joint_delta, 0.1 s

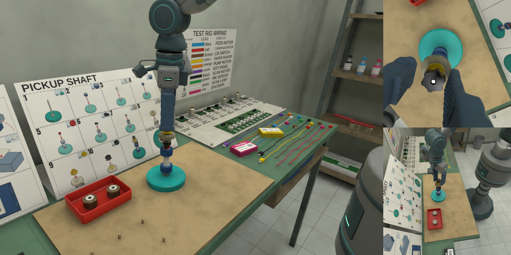R joints -11 39 89 0 51 159, 631 120 985, 1 0 -100, 54 -84 0, 38. Torso joints 221. Base. Camera 283 630 1248, 43 -80 -41, -87 -50 6

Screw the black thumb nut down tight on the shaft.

R499507485501508278500 B500500500
